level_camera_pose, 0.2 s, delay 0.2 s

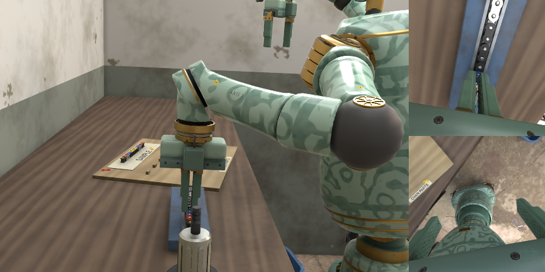R 215 34 1345, 0 100 0, 59 0 81, 110. L -12 307 754, -2 100 0, 100 2 6, 6. Camera 1205, 1 23 97, 100 -5 0
R554508586500600500559500581110 L497577438498600500600502506006

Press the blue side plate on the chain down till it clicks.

R553508586500600500559500581110 L497578438499600500600501506008
